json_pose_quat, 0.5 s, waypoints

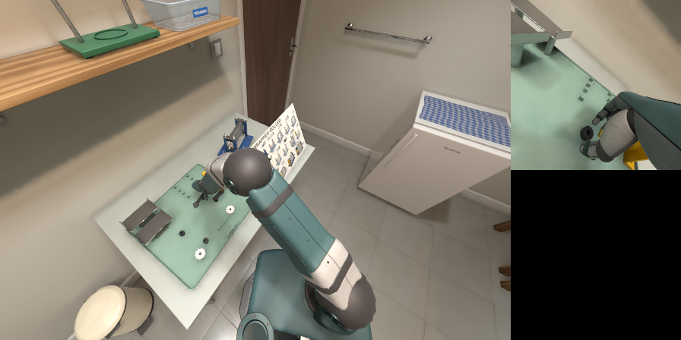R 362 537 35, 0 0 -100, 51 86 0, 22, tips 15 21 124, 15 73 126, 6 43 74. Base. Camera 12 188 804, 59 13 -80, 21 -98 0
{"arm": {"position": [0.362, 0.537, 0.035], "rotation": [0.001, -0.266, -0.964, 0.002], "gripper": 0.022, "thumb": [0.015, 0.021, 0.124], "index": [0.015, 0.073, 0.126], "middle": [0.006, 0.043, 0.074]}, "base": [0.000, 0.000, 0.000]}

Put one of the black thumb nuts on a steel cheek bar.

{"arm": {"position": [0.362, 0.538, 0.023], "rotation": [0.001, -0.266, -0.964, 0.001], "gripper": 0.020, "thumb": [0.015, 0.024, 0.124], "index": [0.015, 0.070, 0.126], "middle": [0.006, 0.044, 0.074]}}
